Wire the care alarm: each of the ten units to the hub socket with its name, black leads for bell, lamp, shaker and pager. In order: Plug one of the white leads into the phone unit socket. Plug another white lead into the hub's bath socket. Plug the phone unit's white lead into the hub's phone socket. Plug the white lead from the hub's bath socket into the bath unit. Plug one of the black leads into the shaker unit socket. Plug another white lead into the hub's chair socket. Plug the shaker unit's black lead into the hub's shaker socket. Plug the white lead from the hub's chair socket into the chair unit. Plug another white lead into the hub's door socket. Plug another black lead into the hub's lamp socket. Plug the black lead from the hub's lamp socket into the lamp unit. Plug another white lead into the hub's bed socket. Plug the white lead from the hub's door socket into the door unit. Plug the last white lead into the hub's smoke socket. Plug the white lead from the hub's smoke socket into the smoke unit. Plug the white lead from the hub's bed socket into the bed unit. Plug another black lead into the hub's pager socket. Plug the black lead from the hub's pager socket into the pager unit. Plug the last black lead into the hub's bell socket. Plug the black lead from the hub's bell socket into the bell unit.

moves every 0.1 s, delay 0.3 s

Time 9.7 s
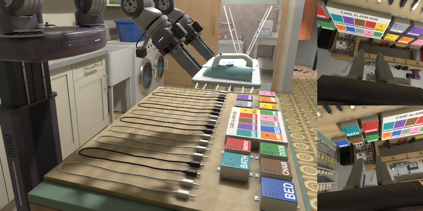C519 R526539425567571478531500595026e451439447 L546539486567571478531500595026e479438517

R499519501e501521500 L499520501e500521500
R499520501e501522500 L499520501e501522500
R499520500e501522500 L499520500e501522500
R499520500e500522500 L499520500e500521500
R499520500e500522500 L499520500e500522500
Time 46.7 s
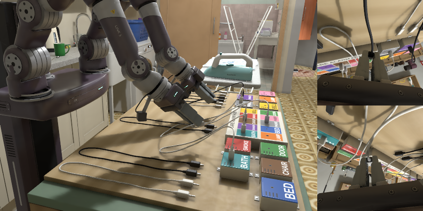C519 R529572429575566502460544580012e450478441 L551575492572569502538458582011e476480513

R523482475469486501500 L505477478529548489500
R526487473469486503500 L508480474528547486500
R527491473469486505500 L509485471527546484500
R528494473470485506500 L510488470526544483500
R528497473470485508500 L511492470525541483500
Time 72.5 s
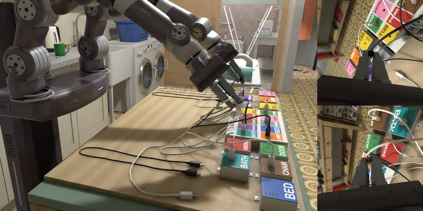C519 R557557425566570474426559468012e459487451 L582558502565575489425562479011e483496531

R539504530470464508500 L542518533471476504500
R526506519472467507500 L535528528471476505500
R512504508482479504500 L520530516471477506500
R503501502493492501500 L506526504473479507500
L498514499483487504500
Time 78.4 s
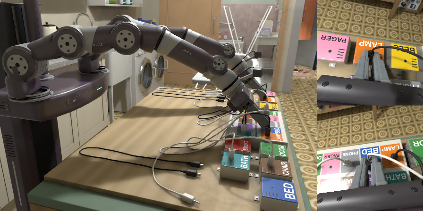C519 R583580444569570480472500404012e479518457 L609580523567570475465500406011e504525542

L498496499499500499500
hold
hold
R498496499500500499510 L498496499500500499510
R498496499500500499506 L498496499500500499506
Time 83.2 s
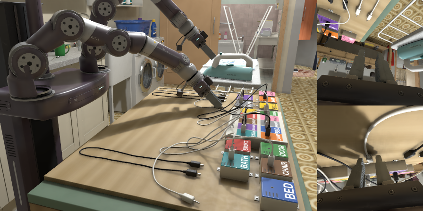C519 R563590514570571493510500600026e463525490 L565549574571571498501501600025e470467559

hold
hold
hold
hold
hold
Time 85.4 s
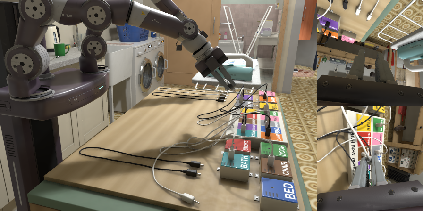C519 R561558466566575493574434488012e455502464 L565549574571571498501501600025e470468559

R513498437529532495500
R513499438529531494500e516510468
R512501441529530494500e516513468
R509505454530530494500e512511474
R506507470528527495500e508506481 Le501501500
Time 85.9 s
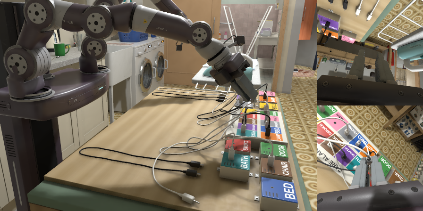C519 R568557433567574493541455420012e461507449 L565549574571571498501501600025e470468559

R503504486517517496500e504502491
R500501496506506498500e502502497
hold
hold
R498499500500500500500
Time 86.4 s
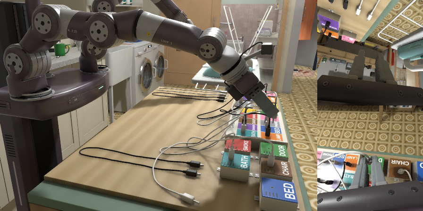C519 R573560412571571495494499400012e466511437 L565549574571571499501501600025e470467559

hold
R498505500
R499517501500499500500
R499527501
R499531500
R498528500
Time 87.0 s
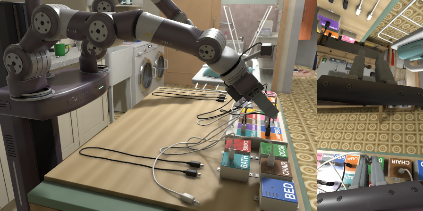C519 R573560412571570495494499400012e466511437 L565549574571571499501501600025e470467559

R498523500
R499517500
R498515500
R498510500
R498505499
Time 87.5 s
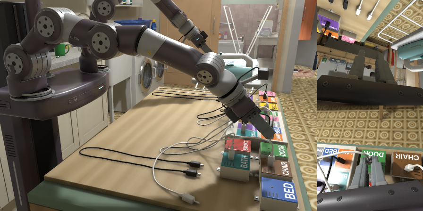C519 R573574412571571496494500400012e467518436 L565549574571571499501501600025e470467559

hold
hold
hold
R499507499500500502500
R499513499
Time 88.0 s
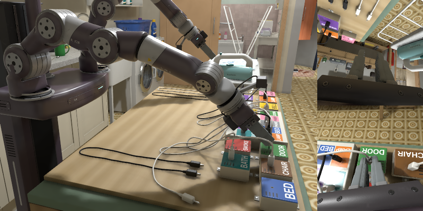C519 R573579412571570496495500400012e468521436 L565549574571571498501501600025e470467559

R500515499500500502500
R500517499
R500515499
hold
hold
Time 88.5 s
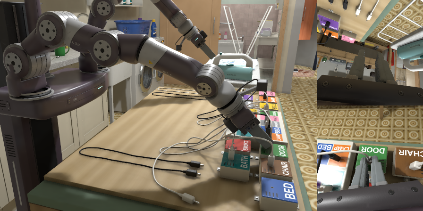C519 R573581412571571496495500400012e469523436 L564549574571571498501501600025e470468559

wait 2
R499507499
R498501499500500501500
R498498499
R498497499
hold
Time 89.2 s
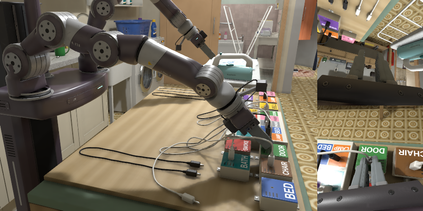C519 R573581412571571496495500400012e468522436 L565549574571571498501501600025e470468559

hold
hold
hold
R498496499500501500510
R498496499500501500506
R498498500
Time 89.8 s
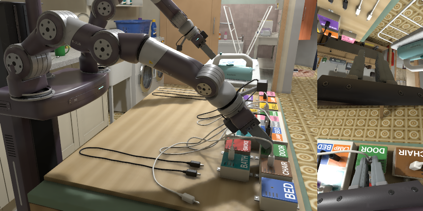C519 R573581412570571496495500400012e468522436 L565549574571571499501501600025e470467559

hold
R493496501 L500504494500504500500
R482488501 L501511483500512500500
R474480500492497499500e478477506 L502522476501516500500e505506501
R472475498479491500500 L504535474501516501500e522522502
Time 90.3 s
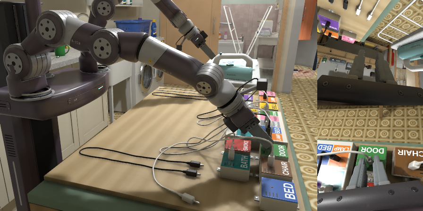C519 R572580412570571496494500400018e467520436 L565550573570571497503501600025e470468559

R471472497469486501508 L508546478500514501500
R468470497465484503500 L510551485500511501500
R465469495464483505500 L509546491500506500500
R462470493464481507500 L507534495500502497500
R460473489464478509500 L503520498
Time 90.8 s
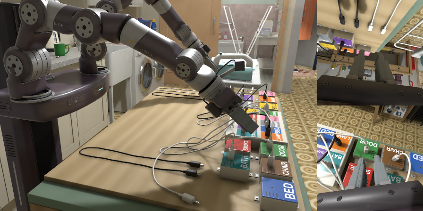C519 R558567411572567481511462408026e453505442 L569570562566573480529500596025e482480561

R459478485464476511500 L500507499500500498500
R459482481464474513500
R459486478464473514500
R460489476465472515500
R459492475465471516500
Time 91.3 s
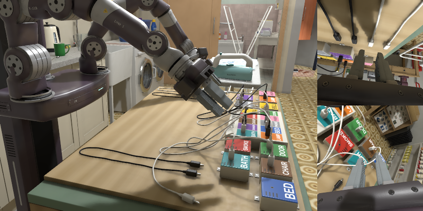C519 R540555407572562468545424453026e439494446 L571580560567571479531499595025e487488562

R459494475466471517500
R459495475466471518500
R459495473467472520500
R459496473469474521500
R463498475470474522500
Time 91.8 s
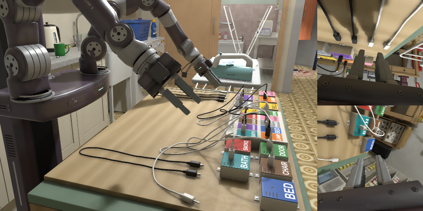C519 R519550395572561467570435532026e430475443 L571580560567571479531499595025e487488562

R471500481471474523500
R481501487478480519500
R491500494489491510500
hold
hold
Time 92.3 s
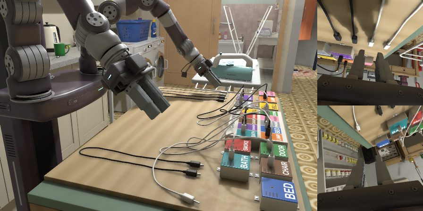C519 R501549384563569465555493584026e424466440 L571580560567571479531499595025e487488562

hold
R499500500500500500500
hold
L500499500
hold
L500499500
hold
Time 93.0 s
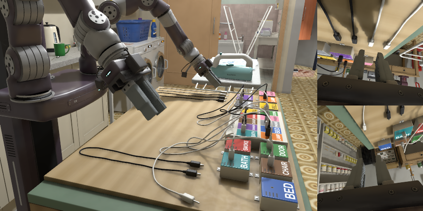C519 R500549383561570463551501586026e424465439 L571580560567571479531499595025e487488561

hold
L507509497500498500500
L513518495500496500500
L511521495
L505517498
L501513500
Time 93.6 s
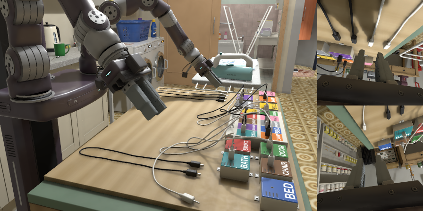C519 R500549383561570463551501586026e424465439 L573583560567571480529500596025e490492561

L499509500
L499505500
hold
hold
R500499500
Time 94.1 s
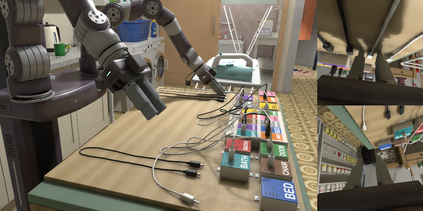C519 R500549383561570463551501586026e424465439 L576590559568571481528499596025e492497560

L499501500500500500474
hold
hold
hold
hold
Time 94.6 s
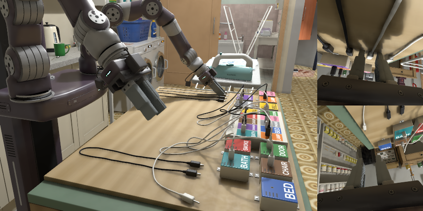C519 R500549383561570463551501586026e424465439 L576590559568571481527499596012e492497560

hold
L489492502
L480482505502501499500
L481466506514506495500
L487456503526512492500
L491449493533516493500
L494449481536518495500
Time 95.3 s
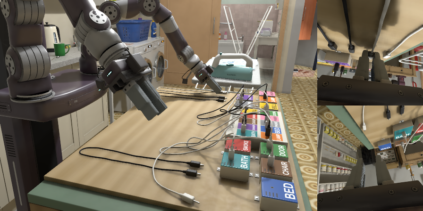C519 R501549383561570463551501586026e424465439 L571586560569570482529496596011e489493561

L497458466537520497500
L500470453536522500500e481495472
L503480445535525503500e500490472
L506486442535528504500
L506492441534532506500
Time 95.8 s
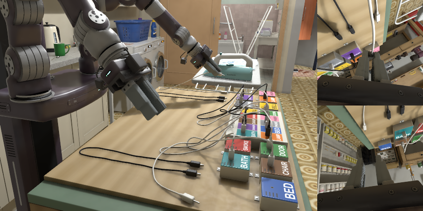C519 R500549383561570463551501586026e424465439 L568562548573568503555438557011e469483547

L506494441533535506500
L505496440532538505500
L506497439531541504500
L507497439531543503500
L507498439531545500500
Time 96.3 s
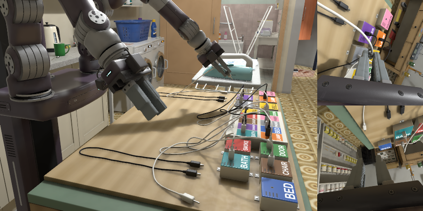C519 R500549382561570463551501586026e424465439 L571557517569572505571434474011e476477532

L508499439531547497500
L508499442530547495500
L506501453530548492500
L504503469528545491500
L502502485518529493500
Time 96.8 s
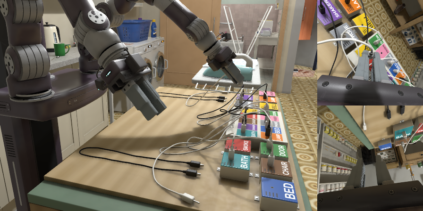C519 R500549382561570463551501586026e424465439 L575558484568573492518473405012e482482519

hold
hold
hold
hold
hold
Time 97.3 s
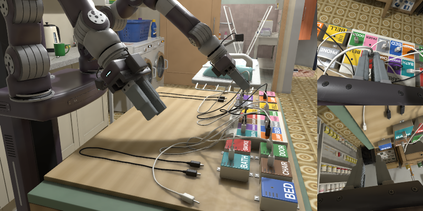C519 R500549382561570463551500586026e424465439 L576559475569571483475501403012e484485516

L500499502
L500499503
hold
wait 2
L503499495
L507501490500501499500
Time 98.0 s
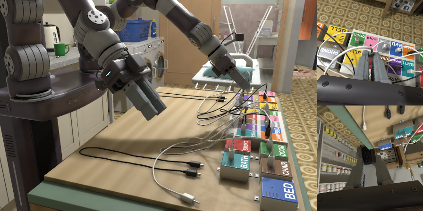C519 R500549382561570463551500586026e424465439 L576559476569571483475500403012e484484517

L505511492
L501521497
L499529500
L498530501
L498525502
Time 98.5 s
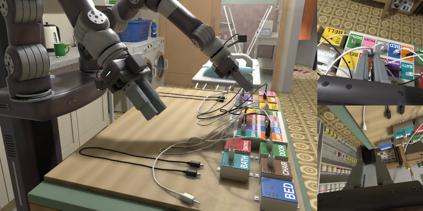C519 R500549382561570463551500586026e424465439 L578562473569570482474501403012e486489514

L498518502
L497510505
L495504508
L494500508
L495499506500500501500
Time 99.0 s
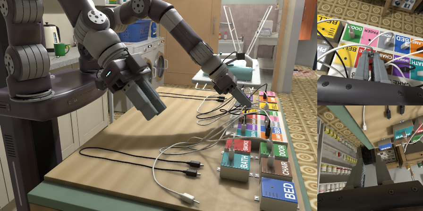C519 R500549382561570463551500586026e424465439 L578574473569570482474501403012e489495513

L497500504
L499501502
L499505501
L498509501
L498507501
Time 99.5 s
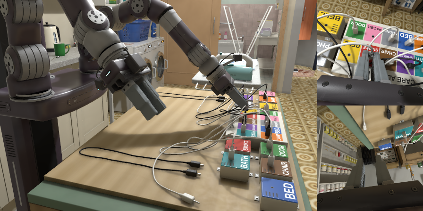C519 R500549382561570463551500586026e424465439 L576576476569570482474500403012e488495514

hold
L499502501
hold
L499503501
L500507501500500501500
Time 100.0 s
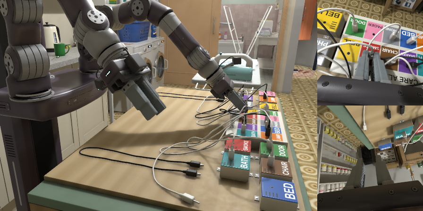C519 R500549382561570463551500586026e424465439 L576578475569570482474500403012e488497514

L500512501
L501516501501500502500
L501518501
L501515501
hold
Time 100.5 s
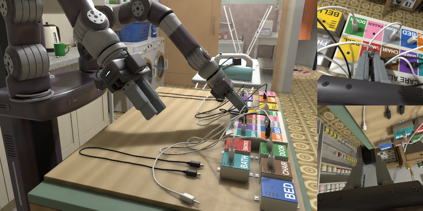C519 R500549382561570463551500586026e424465439 L576579475569570482475500403012e489498514

hold
hold
hold
L500508501500500502500
L499501501500500501500
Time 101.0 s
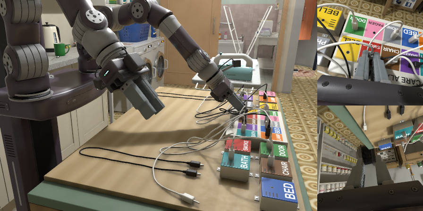C519 R499549383561570463551500586026e424465439 L576580475569570482475501403012e489499513

L499498501
L499497501
L499496501
hold
hold
L499496501500500499510
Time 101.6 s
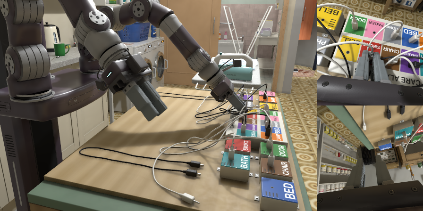C519 R501549382561571463551500586026e424465439 L576580475569571482475500403012e488498514

L499496501500500499506
L496498502
L488494504
L479485506497497501500
L471475510486481504500
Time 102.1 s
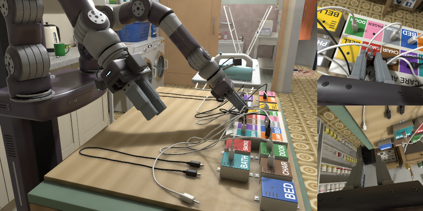C519 R500549382561570463551500586026e424465439 L577579475569570482475501403018e488497514

L468469515475464508508
L469467526469455509500
L473469538468453508500
L483475550467453505500
L493483558468453503500
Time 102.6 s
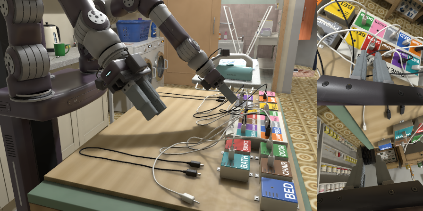C519 R500549382561570463551500586026e424465439 L564568480569571488508476403025e476484519

L501490563468452502500
L506494563468453500500
L509497563469455497500
L509498563470456496500
L510499563471457494500
